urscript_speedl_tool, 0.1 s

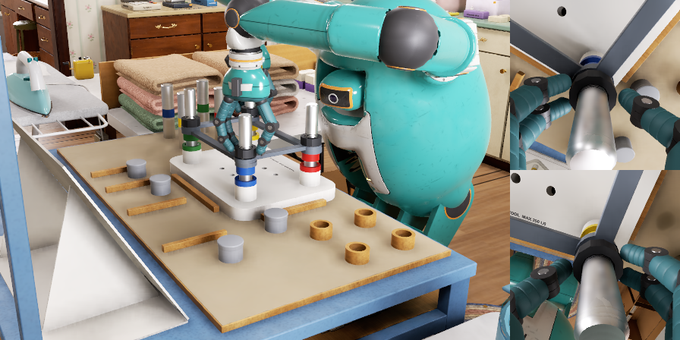R -7 376 1407, -1 100 0, -80 -1 61, 41, tips 0 -29 145, 12 30 146, -12 29 146. L -16 372 1124, 0 100 1, 89 0 -46, 41, tips 0 29 146, 12 -28 147, -12 -28 147. Base. Camera 516, 0 35 94, 100 0 0

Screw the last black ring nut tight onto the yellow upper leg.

speedl(in_tool([0.000, 0.000, 0.000, 0.01, 0.00, -0.98]), a=5) # right
rq_move(148) # right
set_thumb([0.000, 0.000, 0.000]) # right
set_index([0.000, 0.000, 0.000]) # right
set_middle([0.000, 0.000, 0.000]) # right
speedl(in_tool([0.000, 0.000, 0.000, 0.00, 0.00, -1.06]), a=5) # left
rq_move(147) # left
set_thumb([0.000, 0.000, 0.000]) # left
set_index([0.000, 0.000, 0.000]) # left
set_middle([0.000, 0.000, 0.000]) # left
set_base([0.000, 0.000, 0.00])
